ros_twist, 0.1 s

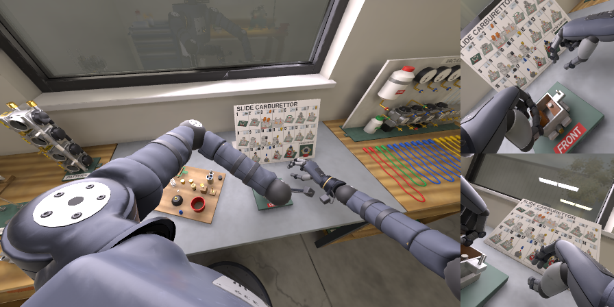R 623 24 49, 12 68 -72, 48 59 64, 23, tips 15 28 124, 23 65 125, 6 66 125, -10 41 66, -22 39 59. L 473 81 46, 6 2 -100, -87 -49 -6, 0, tips 17 -40 104, 20 -51 106, 7 -44 64, -10 -42 57, -22 -42 52. Base. Head 32 48. Camera 113 42 633, 57 36 -74, 54 -84 0

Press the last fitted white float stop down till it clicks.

right_twist: {linear: {x: 0.000, y: 0.000, z: 0.000}, angular: {x: 0.00, y: 0.00, z: 0.00}}
right_gripper: {position: 0.023}
right_thumb: {thumb_x: 0.000, thumb_y: 0.000, thumb_z: 0.000}
right_index: {index_x: 0.000, index_y: 0.000, index_z: 0.000}
right_middle: {middle_x: 0.000, middle_y: 0.000, middle_z: 0.000}
right_ring: {ring_x: 0.000, ring_y: 0.000, ring_z: 0.000}
right_little: {little_x: 0.000, little_y: 0.000, little_z: 0.000}
left_twist: {linear: {x: 0.000, y: 0.000, z: -0.007}, angular: {x: 0.00, y: 0.00, z: 0.00}}
left_gripper: {position: 0.000}
left_thumb: {thumb_x: 0.000, thumb_y: 0.000, thumb_z: 0.000}
left_index: {index_x: 0.000, index_y: 0.000, index_z: 0.000}
left_middle: {middle_x: 0.000, middle_y: 0.000, middle_z: 0.000}
left_ring: {ring_x: 0.000, ring_y: 0.000, ring_z: 0.000}
left_little: {little_x: 0.000, little_y: 0.000, little_z: 0.000}
cmd_vel: {linear: {x: 0.000, y: 0.000}, angular: {z: 0.00}}
head: {pan: 0.00, tilt: 0.00}
